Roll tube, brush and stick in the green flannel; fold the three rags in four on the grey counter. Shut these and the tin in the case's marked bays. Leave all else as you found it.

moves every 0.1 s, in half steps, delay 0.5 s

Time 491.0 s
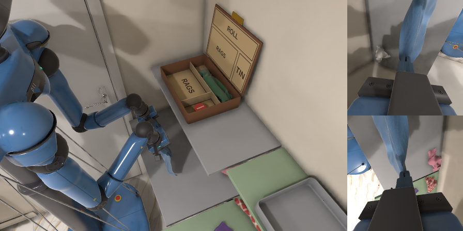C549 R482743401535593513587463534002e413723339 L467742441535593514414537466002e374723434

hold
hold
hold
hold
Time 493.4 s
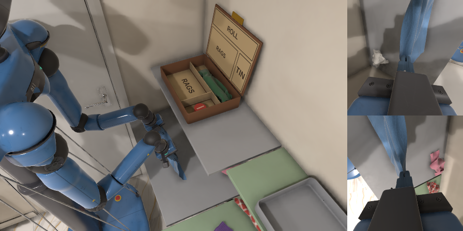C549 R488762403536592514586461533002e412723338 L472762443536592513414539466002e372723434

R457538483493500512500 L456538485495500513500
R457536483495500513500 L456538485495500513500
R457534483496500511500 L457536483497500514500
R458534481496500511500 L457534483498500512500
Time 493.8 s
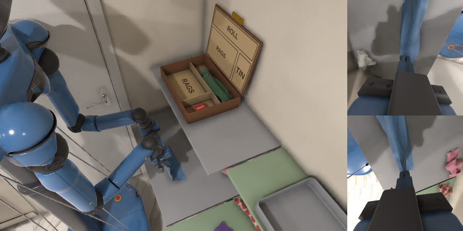C549 R478770399526596510590472535002e409723335 L463770440526596510410528465002e368723434

R462530483496500509500 L461528485496500509500
R466524487497500507500 L465524486497500507500
R474518490 L473518492
R481512493499500502500 L482512495499500504500
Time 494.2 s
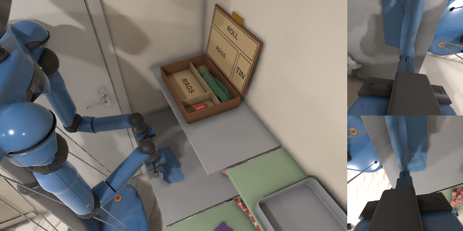C549 R469779396517598506592482535002e406723332 L453779436517598506408518464002e363723434

R491506495499500502500 L491506496
L496502499
hold
hold
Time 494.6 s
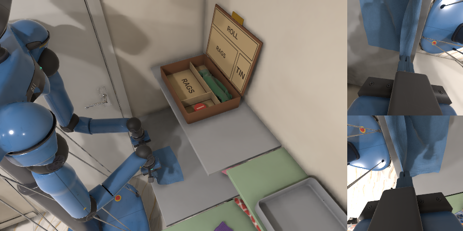C549 R461785392510599503593490536002e404723329 L445785433510599504407510464002e359723435

R504494500 L507492503
R511490500499502502500 L514486501
R519488501499502504500 L523482502500502504500
R523490501498502506500 L529480503
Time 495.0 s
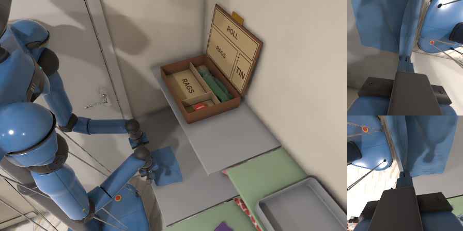C549 R458787391509600503593491536002e403723327 L442787432508600503407509464002e358722435

R526492499 L535486505499502504500
R528496500499502504500 L535492505499502504500
R528498500499502504500 L535498505500502504500
R528502500497502503500 L535500503500504504500
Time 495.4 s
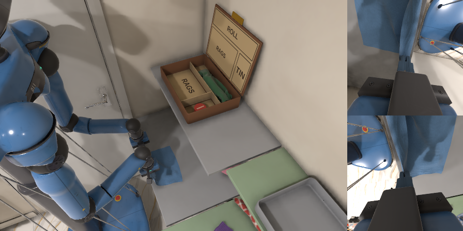C549 R459786391508600503593491535002e403723328 L444786432508600503407509464002e359723435

R530504501497504503500 L537502504498504506500
R530506501499504504500 L536504506
R530506501499502504500 L536506506499502504500
R528508500499502504500 L535508505
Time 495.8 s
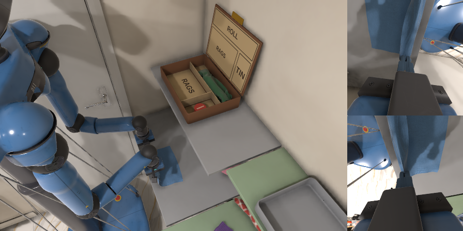C549 R465785391505600502594495534002e407723333 L451783433505600502406505466002e368723434

R525510501 L532512506499502502500
R525514503500502500500 L530516505
R523518502 L529522507502502501500
R523520502500502500500 L528526506
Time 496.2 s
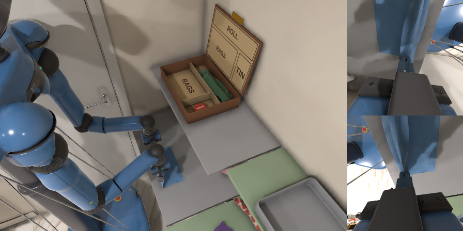C549 R471786392502600500595498532002e411723337 L459783433502600501405502468002e378723434

R518522503 L526528506501502498500
R516524504 L521528506
R514524503 L517528507
R510520502 L511526504
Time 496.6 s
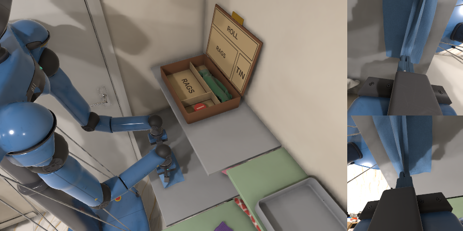C549 R477788392500600500595500531002e416722341 L466786434500600500405500469002e387721434

R506516500 L507520503
R504512500 L503514503
hold
L499502502
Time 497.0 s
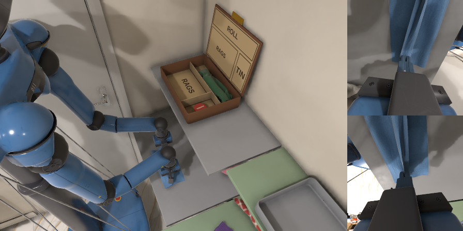C549 R481793393499600500595501530002e420722344 L472792436500600500405500470002e393720435

hold
hold
R507500503498500499514 L507500505499500502515
R515500506498502499536 L514500508499500502536
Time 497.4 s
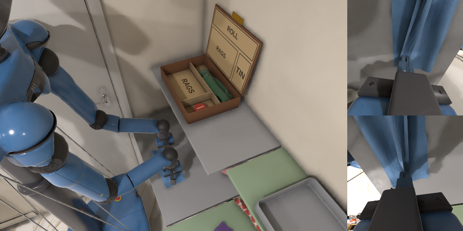C549 R483797393500600500595500530002e422721345 L474797436500600500404500470002e396719435

R517496507 L515498506
R514492503501500498539 L509494504502502501534
R507482498 L505482504
R502472494500500500511 L500472504500500500506
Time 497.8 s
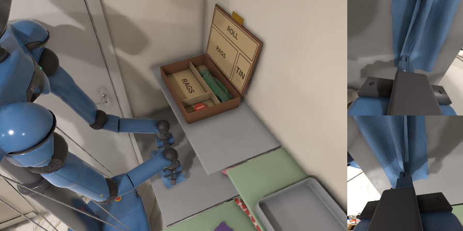C549 R483797393500600500595500530002e422721345 L474797436501600500405501470002e396719435

R500470494503500499500 L496470505499498497500
R500474494506498496500 L495474507498498495500
R501478492506496496500 L493478508498496493500
R502478490506496496500 L493480508499496491500
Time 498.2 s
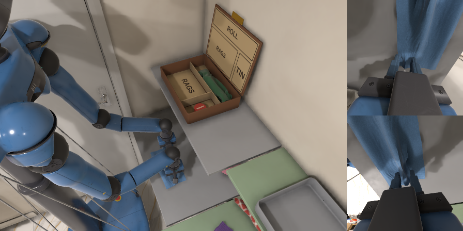C549 R487796394500600499596500529034e424721347 L477797438499600500404500471039e399718435

R501480487507496494500 L489480506497496490500
R499480487507496494500 L484480507497496490500
R498482484507496494500 L480482507498496493500
R498482482507498494500 L480482507498496493500
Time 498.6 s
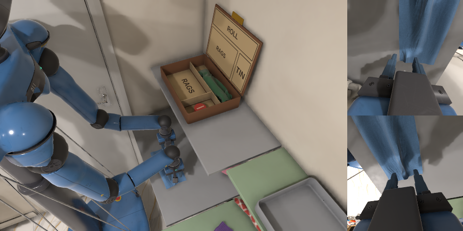C549 R487791393502600502595498530045e422721345 L476791439501600500405501470045e397719436

R496486481506498496500 L482484508498496493500
R496488483506498496500 L482488508498496493500
R498492489503498497500 L485492505
R499494491501498498500 L490496505499498497500
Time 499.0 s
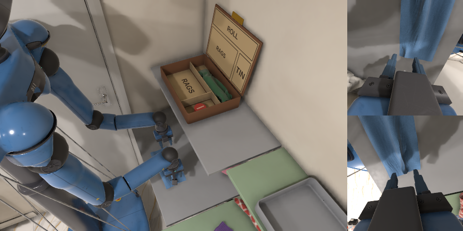C549 R487786390506600507594493532045e418722341 L474786441509600498406507467045e389721436

R500496496 L495498502
L499500502501500498500
L500500500
hold
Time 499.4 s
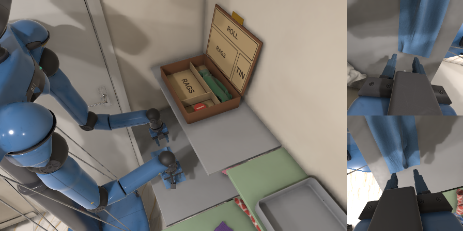C549 R486783387509599512593487534045e413723337 L470783442514599497408512464045e382722436

hold
R500498496503502499500 L500500494499492502500
R501498492503504499500 L502500490499484504503
R502498488500506500500 L502498484497476503500
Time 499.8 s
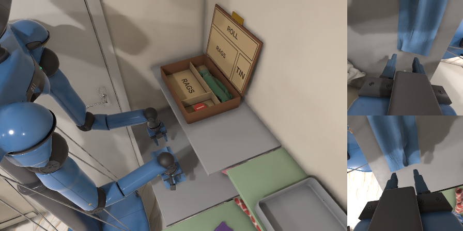C549 R486782385510599512593486534045e412723336 L468782443516599497408514463045e380722436

R503496486500506500500 L502500477497470503500
R502494484501506498500 L501500477497468503500
R502494484501508498500 L501500477497468503500
R501496486502508501500 L501502477499468504500
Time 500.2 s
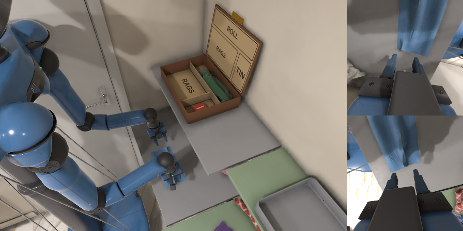C549 R486782385510599513593486534045e412723336 L468782442515599497409513461045e380722435

R503496486502508501500 L502502477498468506500
R503494486501506498500 L502500477496468505503
R503494486501506498500 L502500477497466503500
R502496484500508500500 L502502477497466503500
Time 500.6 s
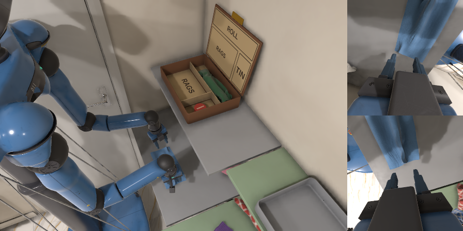C549 R487781382512599513594485530045e410723335 L469782438514599498419510442048e381722435

R502496484500508500500 L502502477497468503504
R501496486501508498500 L501502477496468505500
R501496487503508499500 L502502477496468505500
R502496488502508501500 L505502476499468504500
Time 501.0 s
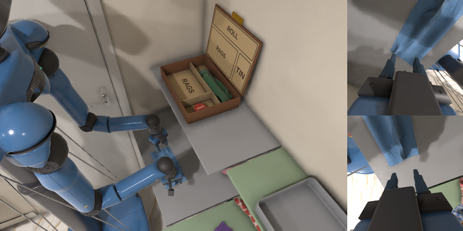C549 R488780379513598513596484524045e409723334 L469783433511599499435506424048e383722434

R504496489500510500500 L503502475499468502500
R502496488501510498500 L503504475499468502500
R502496488501510498500 L503506475499468504500
R502496488500512500500 L503506475499468504500
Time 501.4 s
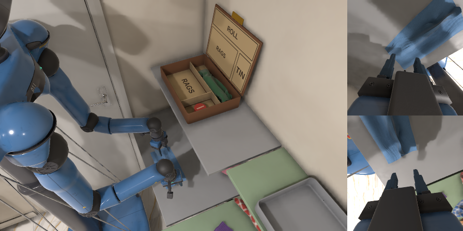C549 R488779376514598513597484518045e408723334 L470783428508600499457503410052e385722433

R502498488500512500500 L503508475499468504500
R501498487500510500500 L504510478499466504500
R501496487501510498500 L504510478499468504500
R501494486501510498500 L504512478499468504500
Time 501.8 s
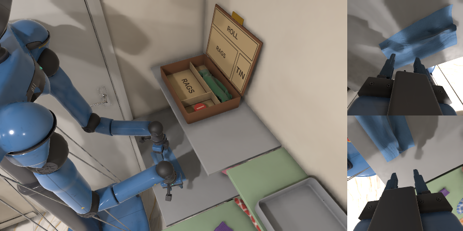C549 R489778373515598513598483511045e406723333 L470784423506600500480501402052e388721432

R502494484501512498500 L502514479499468502503
R503494482503514499500 L503518482499470502500
R502492479503518499500 L501522486499474502500
R501490475503522497500 L502530490499480502500
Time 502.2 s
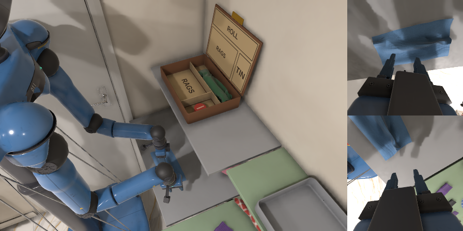C549 R489778370517598512599483503045e405723333 L471786417503600500505500400052e391720431

R501492475504522495500 L500536494500486500500
R502494484501518496500 L500532496
R504494491501512496500 L499524497
R501496496501506498500 L500512500
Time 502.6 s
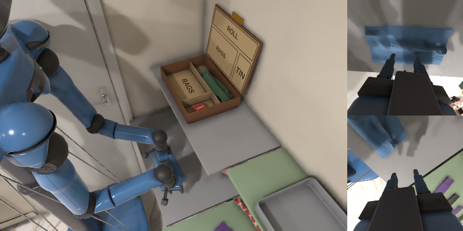C549 R490777367519598511598482493045e404723332 L472789413500600500529500404052e394719429

hold
R500500500 L500500500500500500497
L500500500500500500509
hold
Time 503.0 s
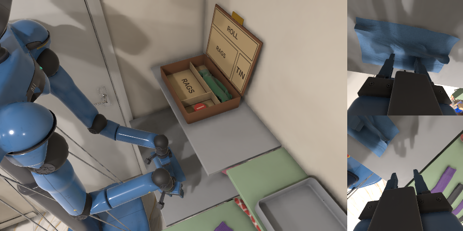C549 R490775362523597510595480478045e400723331 L472797411500600500540500408055e397719428

hold
hold
hold
hold
hold
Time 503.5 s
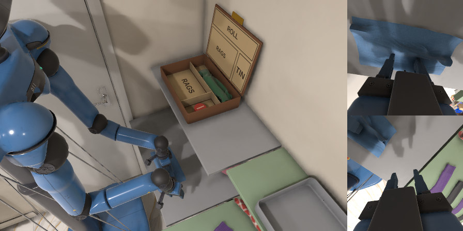C549 R490775361524597510595479475045e400723331 L472798411500600500540500408055e397718428

hold
hold
L500502500
L500504500500500500490
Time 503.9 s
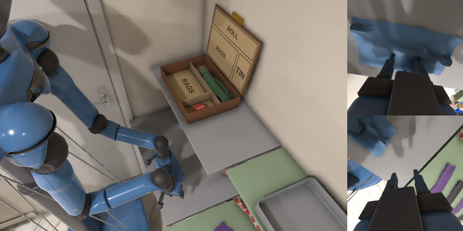C549 R490775361524597510595479475045e400723331 L472798411500600500540500408054e397718428

L500502500500500500490
L500500500500500500490
L498502499
hold
L499502502
L500502500500500500493
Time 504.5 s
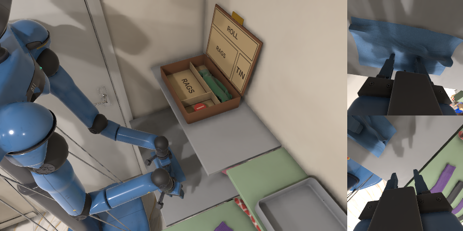C549 R490775361524597510595479475045e400723331 L472799411500600500540500408054e397718428

L500502500
L500504500
L500504500500500500504
hold
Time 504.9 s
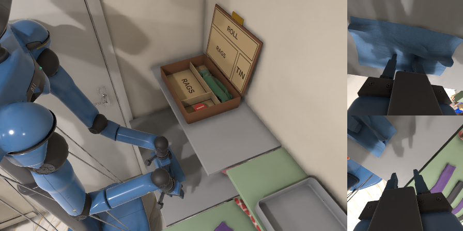C549 R490775361524597510595479475045e400723331 L472799411500600500540500408044e397718428

hold
L497504501500500500490
L497506501500500500490
L497504501499500502490
hold
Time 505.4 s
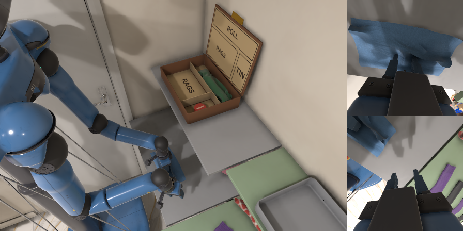C549 R490775361524597510595479475045e400723331 L472799411500600500540500408038e397718428

L500506500500500500503
hold
L497506501500500500490
L497504501500500500490
L497504501499500502490
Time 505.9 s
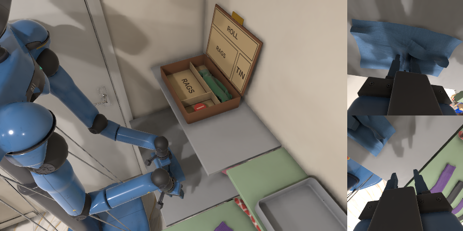C549 R490775361524597510595479475045e400723331 L472799411500600500540500408028e397718428

hold
L498506499
hold
L498504499500500500493
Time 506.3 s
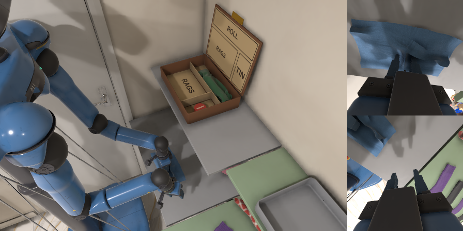C549 R490775361524597510595479475045e400723331 L472799411500600500540500408031e397718428

hold
hold
L497506501
L497506501500500500493
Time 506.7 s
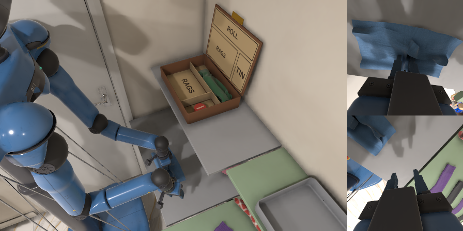C549 R490775361524597510595479475045e400723331 L472799411500600500540500408021e398718428

L497504501500500500493
L498504499500500500495
hold
L498506499
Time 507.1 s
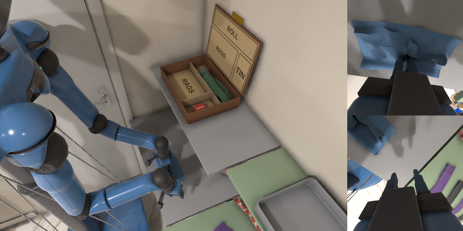C549 R490775361524597510595479475045e400723331 L472799411500600500540500408015e397718428

hold
hold
hold
hold
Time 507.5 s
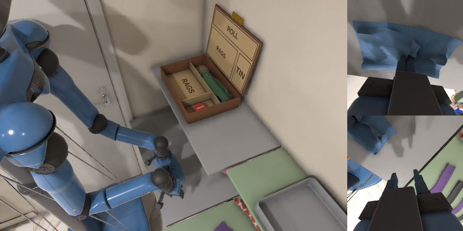C549 R490775361524597510595479475045e400723331 L472799411500600500540500408006e397718428

hold
L498504499499500502516
hold
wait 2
L498502499
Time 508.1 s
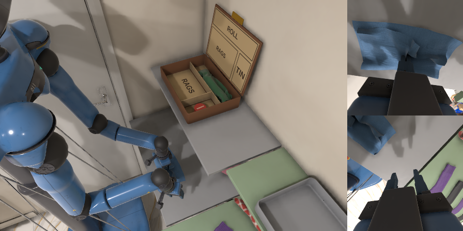C549 R490775361524597510595479475045e400723331 L472799411500600500540500408002e397718428

hold
hold
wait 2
L499504502
L499504502500500500512
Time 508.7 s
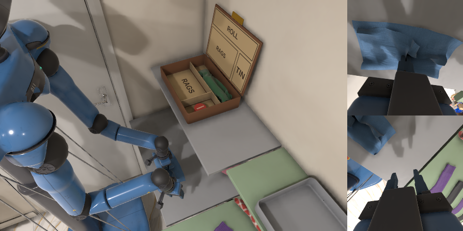C549 R490775361524597510595479475045e400723331 L472799411500600500540500408002e397718428

hold
hold
hold
L497504501500500500513
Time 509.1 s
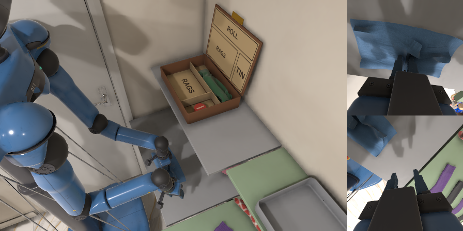C549 R490775361524597510595479475045e400723331 L472799411500600500540500408018e397718428

hold
hold
hold
L497504501500500500512
hold
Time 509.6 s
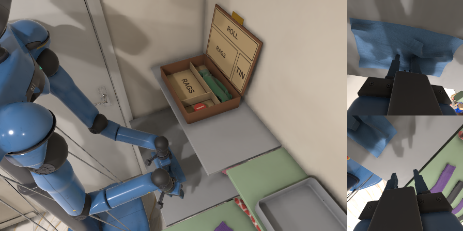C549 R490775361524597510595479475045e400723331 L472799411500600500540500408029e397718428

hold
hold
hold
hold
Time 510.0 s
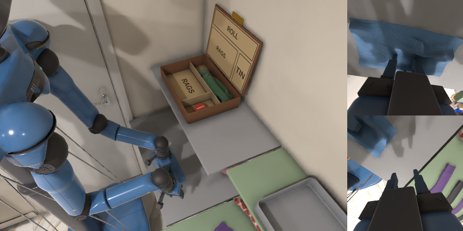C549 R490775361524597510595479475045e400723331 L472799411500600500540500408049e397718428

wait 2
L497490501
L497480501501498503500
L496474500
L489476496
L479482492
L474488490
L474494490
